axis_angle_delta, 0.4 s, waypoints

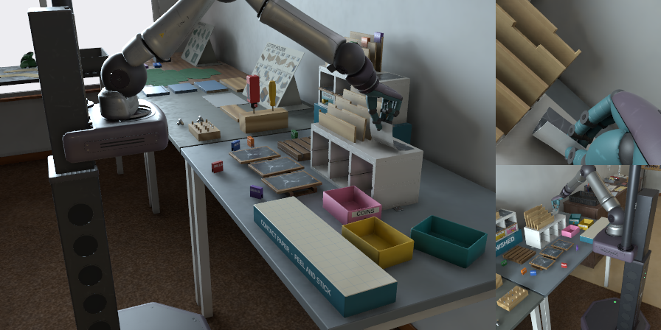R 696 -231 223, 11 1 -99, 98 14 11, 0, tips 15 40 124, 24 51 125, 7 50 125, -10 43 56, -22 42 51. Base. Camera -104 -1332 630, 33 87 -36, 93 -36 -3

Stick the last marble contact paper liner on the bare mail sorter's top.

position: -2.0 0.0 -4.1; rotation: 0.02 1.00 0.00 5.8; thumb: 0.1 1.1 -0.4; index: -0.1 -0.4 -0.2; middle: -0.1 -0.7 -0.4; ring: 0.0 0.0 0.0; little: 0.1 0.0 0.0
base: 0.0 0.0 0.0
